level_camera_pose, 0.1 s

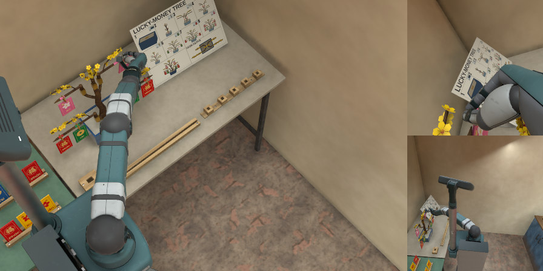R -312 1846 1383, -60 41 69, 80 20 57, 0, tips 15 37 124, 17 50 125, 7 45 63. Base. Camera 2172, 0 88 48, 100 1 0
R422962596440541569580520557000t500500500i500500500m500500500 B500500500

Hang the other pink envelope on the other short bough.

R418962592439540568578518559000t502512496i501496498
